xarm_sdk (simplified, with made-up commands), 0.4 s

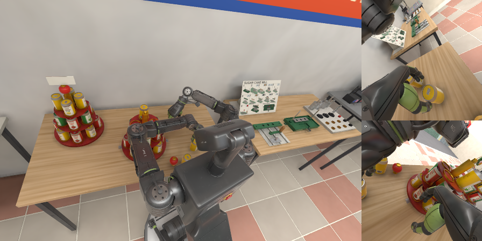R 501 -134 141, 1 1 -100, -34 94 0, 63, tips 15 7 124, 24 86 125, 6 86 126, -10 40 66, -21 40 59. L 327 -217 116, -1 1 -100, 0 100 1, 63, tips 15 -8 124, 24 -86 125, 6 -86 125, -10 -40 66, -21 -39 59. Base. Camera -124 352 972, 53 -46 -71, -50 -85 17
right.set_servo_cartesian([501.2, -134.0, 141.2, 179.7, 0.5, -160.3])
right.set_gripper_position(562)
right.move_thumb(15.5, 7.4, 124.0)
right.move_index(23.8, 86.0, 125.4)
right.move_middle(6.3, 85.7, 125.8)
right.move_ring(-9.7, 40.4, 65.9)
right.move_little(-20.9, 39.5, 59.2)
left.set_servo_cartesian([327.0, -216.7, 115.8, 179.7, -0.4, 179.8])
left.set_gripper_position(560)
left.move_thumb(14.8, -7.7, 124.4)
left.move_index(23.8, -85.8, 125.2)
left.move_middle(6.3, -86.1, 125.1)
left.move_ring(-10.1, -40.2, 66.2)
left.move_little(-21.4, -38.8, 59.4)
base.move(0.0, 0.0, 0.0)

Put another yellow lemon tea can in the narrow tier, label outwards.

right.set_servo_cartesian([501.2, -133.1, 140.9, 179.7, 0.5, -160.3])
right.set_gripper_position(565)
right.move_index(23.7, 86.2, 125.4)
right.move_ring(-9.8, 40.4, 65.5)
right.move_little(-21.5, 39.4, 58.9)
left.set_servo_cartesian([326.6, -215.7, 111.1, 179.7, -0.4, 179.8])
left.set_gripper_position(547)
left.move_thumb(14.8, -10.3, 124.4)
left.move_index(23.8, -83.4, 125.2)
left.move_middle(6.3, -83.6, 125.1)
left.move_ring(-10.1, -40.2, 66.3)
left.move_little(-21.3, -39.2, 59.4)
base.move(0.0, 0.1, 0.0)
